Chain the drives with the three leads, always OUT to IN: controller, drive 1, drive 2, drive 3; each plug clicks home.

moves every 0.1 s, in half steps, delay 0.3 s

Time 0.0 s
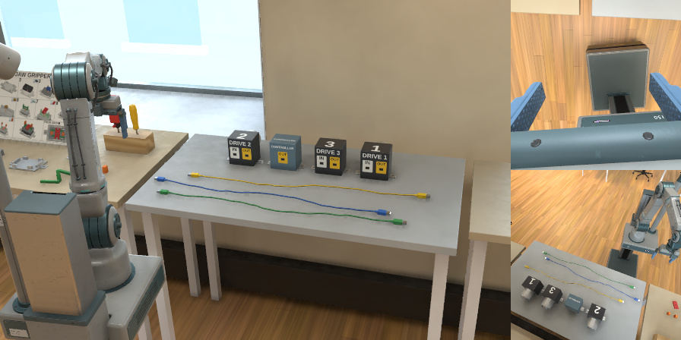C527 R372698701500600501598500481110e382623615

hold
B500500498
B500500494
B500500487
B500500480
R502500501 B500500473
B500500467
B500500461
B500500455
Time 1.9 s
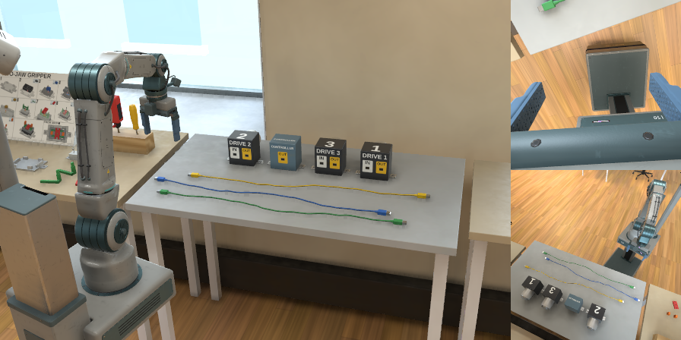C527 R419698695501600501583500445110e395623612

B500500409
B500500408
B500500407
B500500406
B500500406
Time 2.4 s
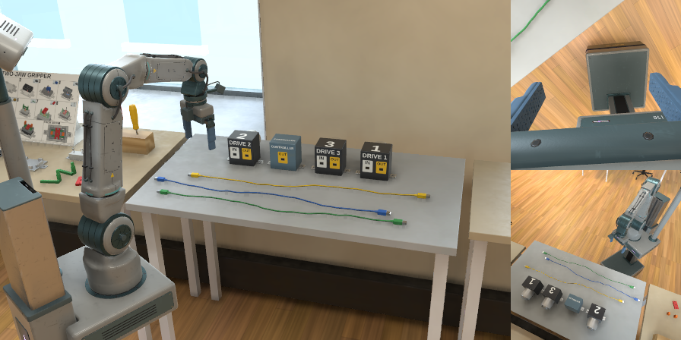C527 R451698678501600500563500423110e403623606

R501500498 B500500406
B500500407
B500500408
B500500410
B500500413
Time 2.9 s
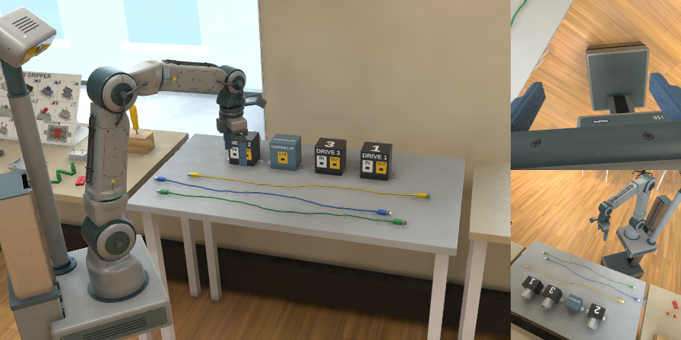C527 R478698651501600500536500407110e410623598

B500500415
B500500418
B500500422
B500500426
B500500431
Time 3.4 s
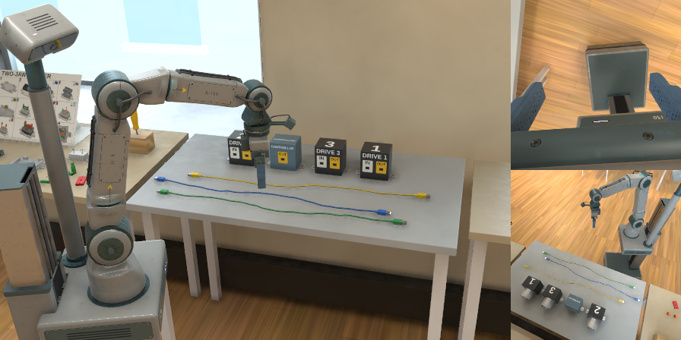C527 R495698618501600500505500400110e413623588

R499500502 B500500435
B500500441
B500500446
B500500451
B500500457
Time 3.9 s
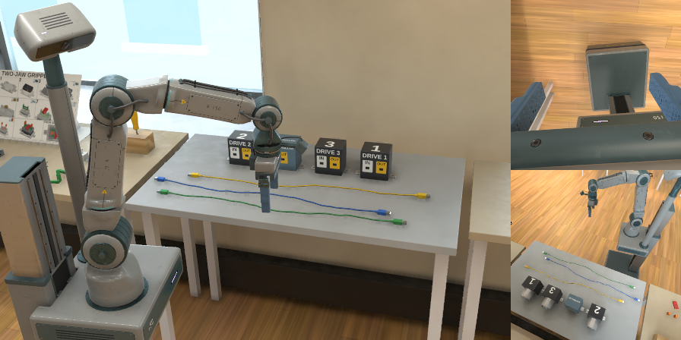C527 R500698588501600500480500402110e414623579

B500500463
B500500470
B500500477
R501500503 B500500483
B500500490
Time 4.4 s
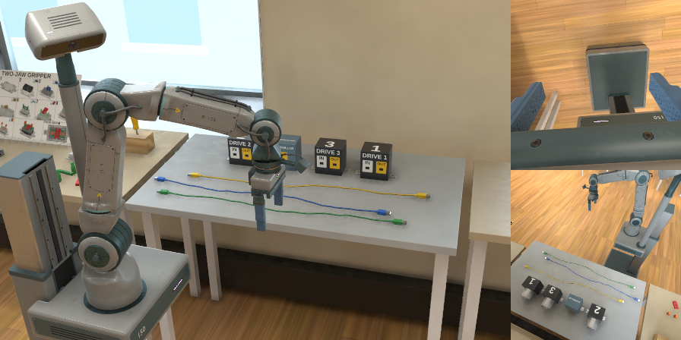C527 R500698568501600500464500407110e413623574

hold
B504500505
B510500515
B517500527
R502500501 B524501538
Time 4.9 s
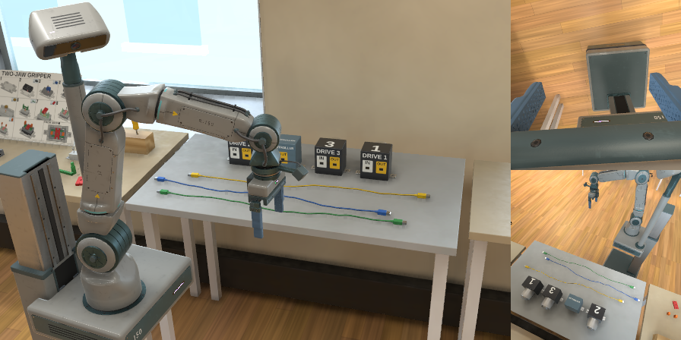C527 R499698562501600500459500409110e413623572

B530501548
R501500503 B536502556
B541502563
B547503570
B551504576
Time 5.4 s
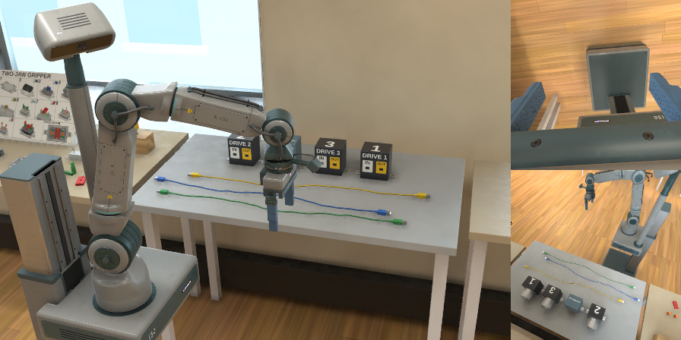C527 R508698570501600500468500405110e422623572

R502500501 B554504581
B555504584
B557505585
B558505588
R499500502 B558505587
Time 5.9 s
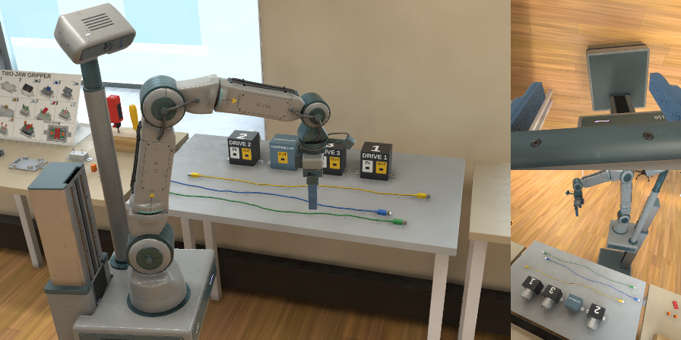C527 R530698595501600500492500400110e445623575

B557505584
B555505582
B552504578
R500500500 B548504571
B544503565
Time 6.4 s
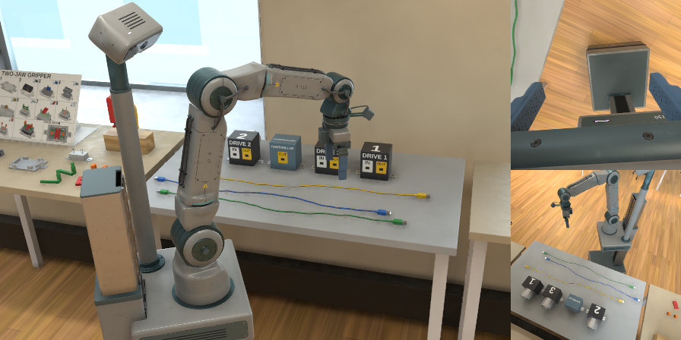C527 R546698632501600500523500403110e472623587

B540503558
B534502549
R501500498 B528502540
B521501530
B514501520
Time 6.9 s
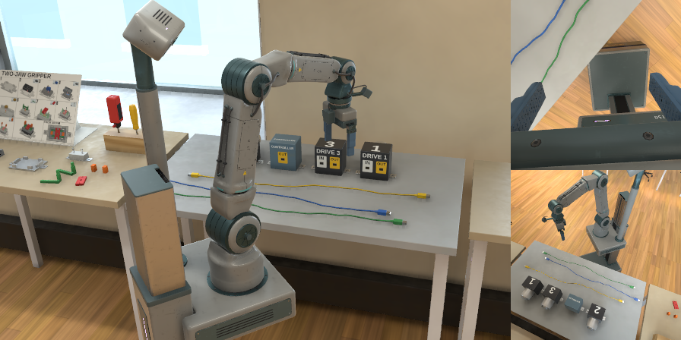C527 R552698664501600500546500411110e490623603

R501500498 B507501510
hold
hold
hold
hold
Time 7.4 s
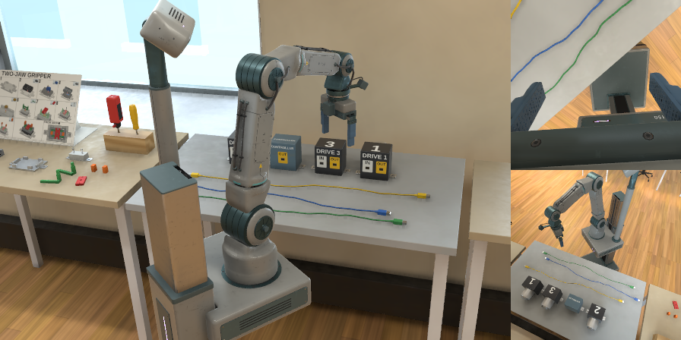C527 R552698677501600500554500416110e497623610

hold
hold
hold
hold
R471512519501488498460
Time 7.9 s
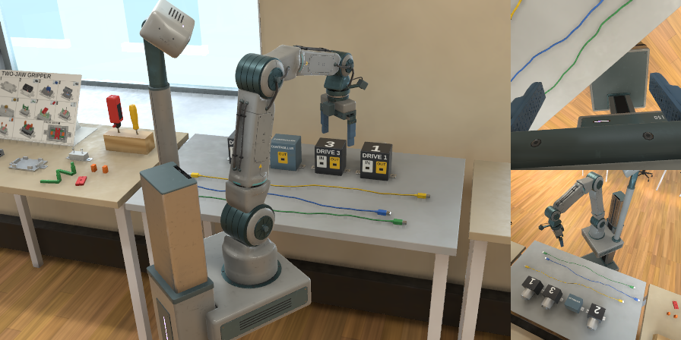C527 R552698677501600500554500416110e497623610

R441526539503474497460
R414536558504458495460
R407540564507448494460
R404544567507442494463
R402544566508440497500
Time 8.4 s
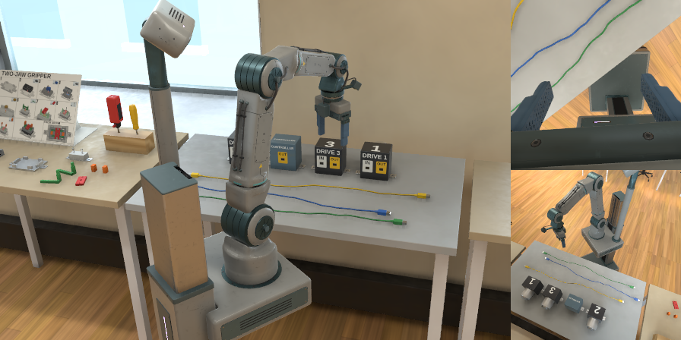C527 R546701681502600501561500421077e496623611

R401542568508440497500
R401542568510442497500
R400542567510442497500
R400542567509442499500
R400542567510440502500
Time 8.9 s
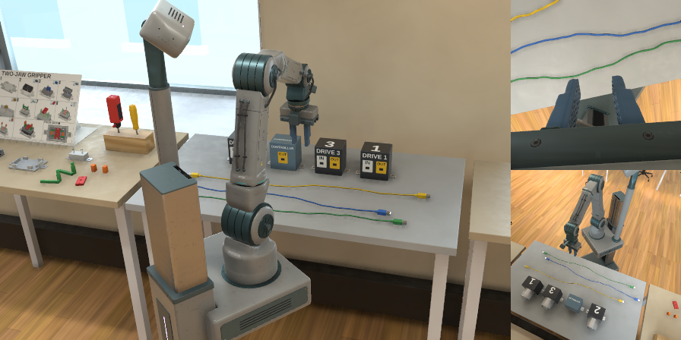C527 R523711698504600508591500459033e494623615

R400542567510440502500
R400542567510440502500
R398542567510442502500
R398544567509442504500
R398544565509442506500
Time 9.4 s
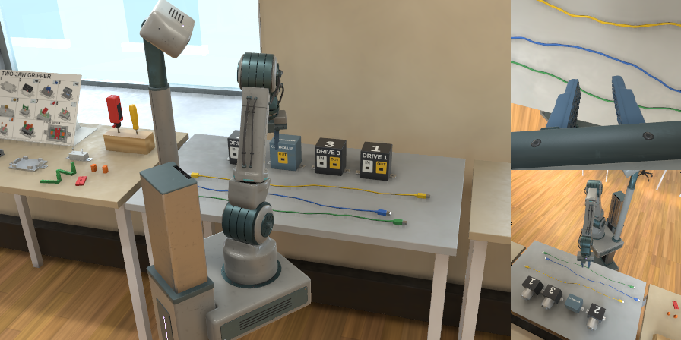C527 R498722716498599517600500509033e496627627

R398542565509440506500
R398542565509442506500
R397542564508442507500
R397542564507442509500
R400542561505440509500
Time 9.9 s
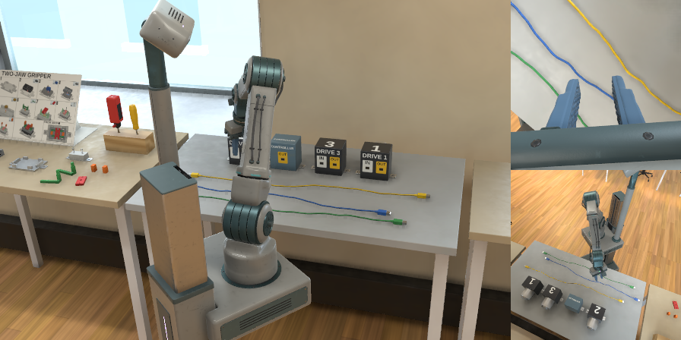C527 R472733733486597520582500557033e499636645

R405540559505442509500
R420532548503454508500
R443524535504468506500
R469512518503482503500
hold
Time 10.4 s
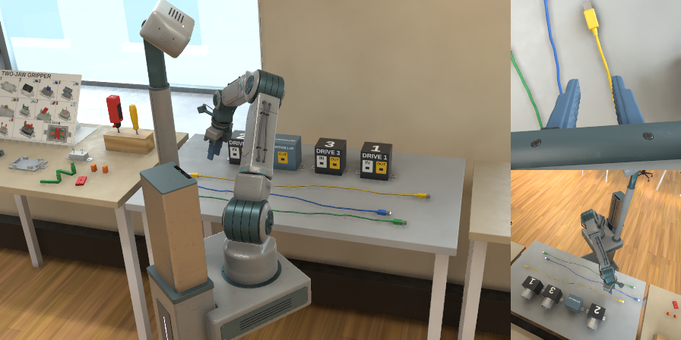C527 R445744750470595512539500592033e498659671

hold
hold
hold
hold
R490518503
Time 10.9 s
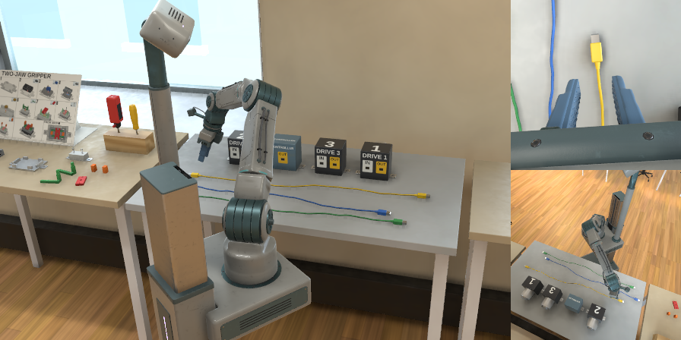C527 R439747754467594510528500596033e496663674

R478538506
R468554511500498500500
R467554513
R472554510500498500500
R476552506
R485544505
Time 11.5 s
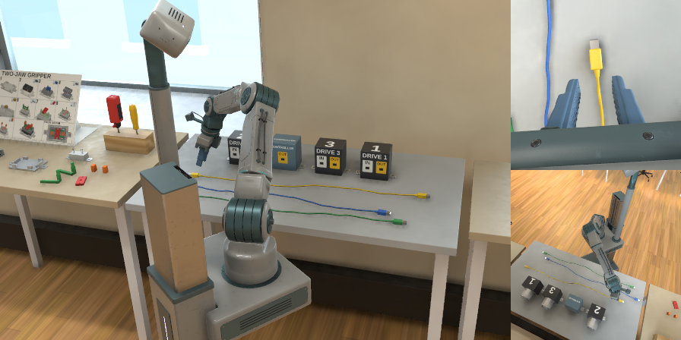C527 R435754755467594510527500596033e493669679

R488532502
R496518500
hold
hold
R500498500500500500467
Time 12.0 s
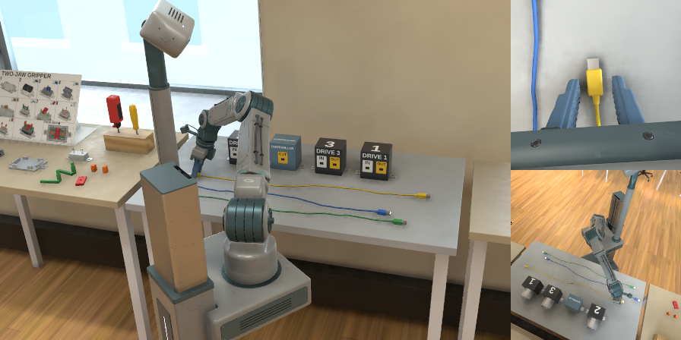C527 R430765757467594509527500596033e490674682

hold
R500500500
hold
hold
hold
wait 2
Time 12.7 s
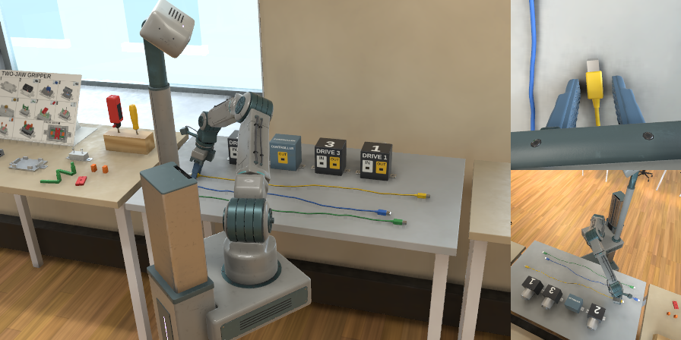C527 R430766757467594509527500596033e490675682

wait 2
R505472498500504500500
R514444497500510500500
R530422495500528500500
R549424492500544500500
R570440487501554498500
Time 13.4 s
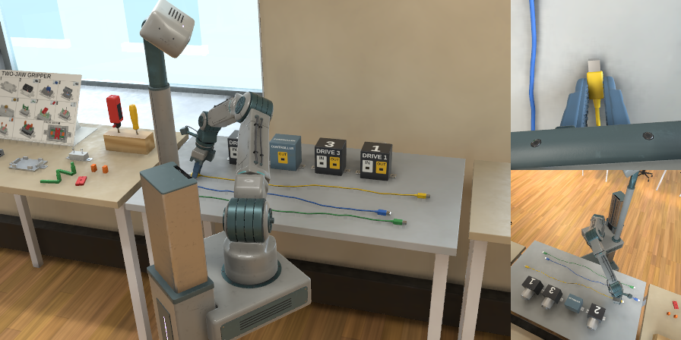C527 R430765757467594509528500596015e490674682

R589462482499556497500
R599486479498558499500
R603496481498558499500
R603502479498558499500
R601502478499558497500
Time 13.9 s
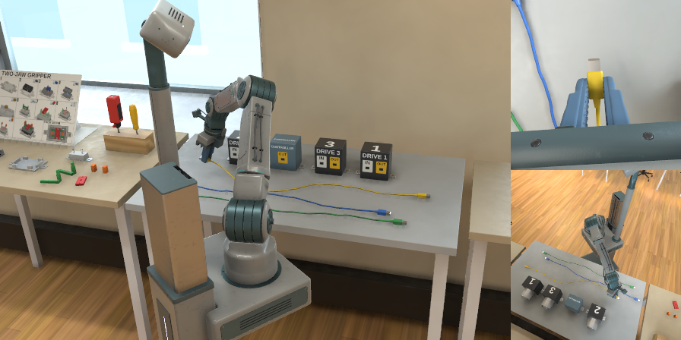C527 R446748754474594522564500577015e494653667

R604502477499560497500
R602500476498560499500
R604500477498558499500
R604502477498558499500
R603504479499558497500
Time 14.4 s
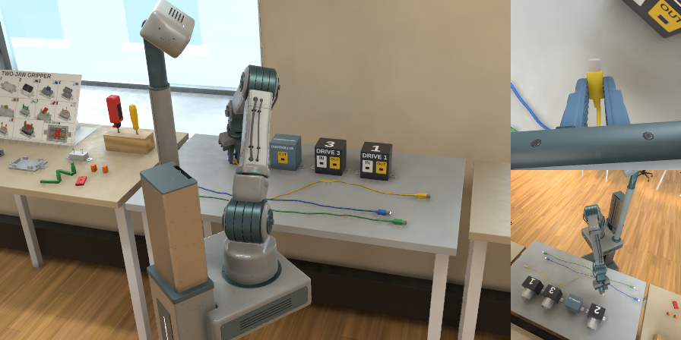C527 R469748749487594531592500540015e495645659

R600508482499558497500
R590518497499552497500
R574528515500544500500
R551534529500528500500
R526532532500514500500
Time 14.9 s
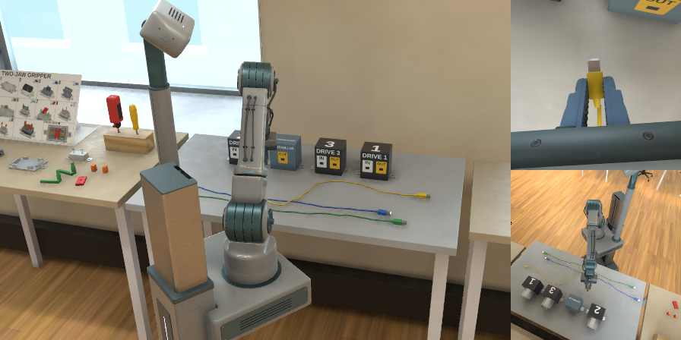C527 R495749743503595532600500490015e493641654

R508520523
hold
hold
hold
hold
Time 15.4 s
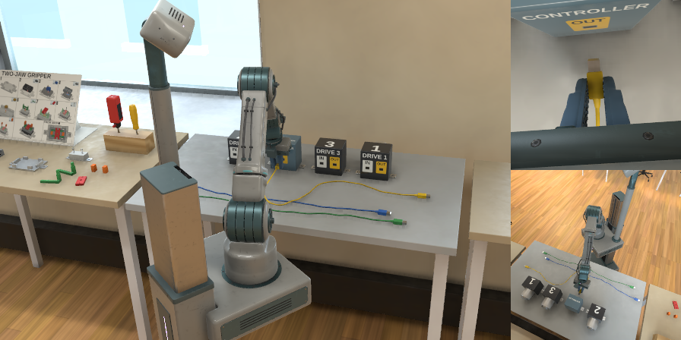C527 R507756748510595530595500468015e493647661

R501500503
R501498507
R504498510503500499500
R504500512
R504500510
R504500512
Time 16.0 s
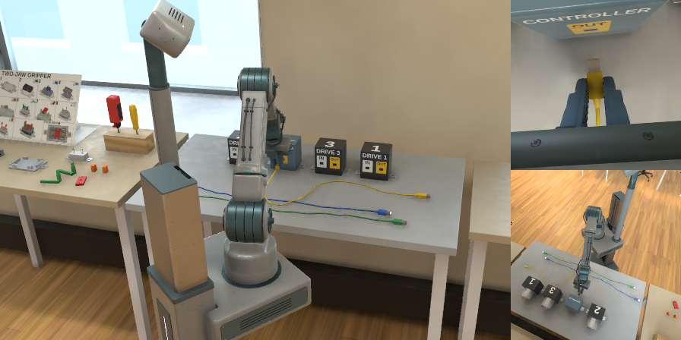C527 R507756749510595531595500468015e493647662

R504498512
R504500512
R504500510
R504500510
R504498512
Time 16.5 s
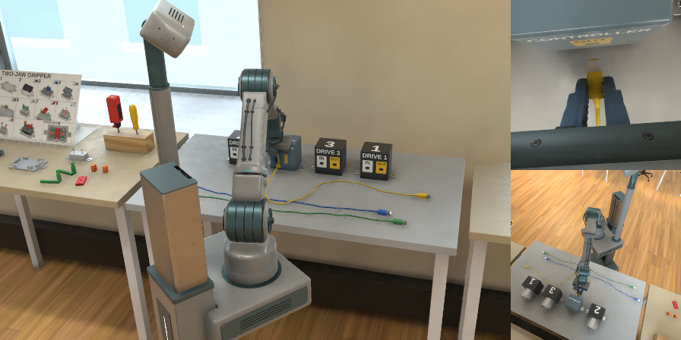C527 R508756752511594531595500468015e494649663

R502498512
R504500512
R504500510
R504500512
R503500514
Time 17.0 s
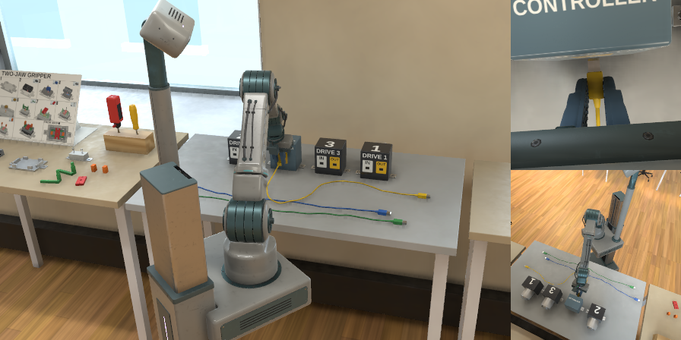C527 R509756755511594532595500468015e494651665

R505500515
R505500515
R506500517
R506500522
R506500522
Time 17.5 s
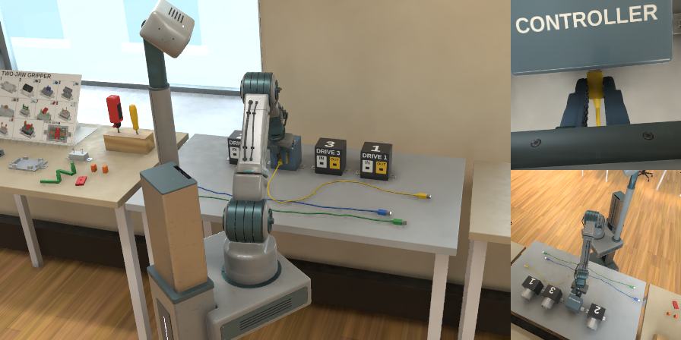C527 R510756757511595531595500468015e495652666

hold
hold
R501500507
R499500497
R500500496
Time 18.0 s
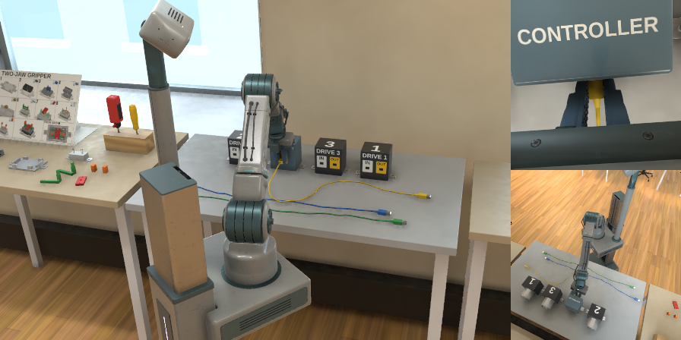C527 R510756758510595530595500468015e495654668

hold
R500500496
R500500496500500500500
hold
hold
